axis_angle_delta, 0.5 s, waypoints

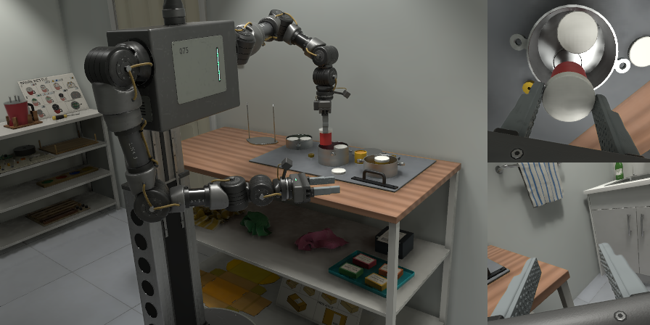R 476 137 932, 80 61 0, 61 -80 0, 64. L 199 636 951, 0 0 -100, 43 -90 0, 53. Base. Camera 1043 -1014 1438, -58 75 -32, 80 59 -7

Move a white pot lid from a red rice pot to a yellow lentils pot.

right position: 0.0 0.0 0.0
left position: 5.7 -8.6 2.8; rotation: 0.00 -0.01 -1.00 14.2; gripper: 4.1
base: 0.0 0.0 0.0
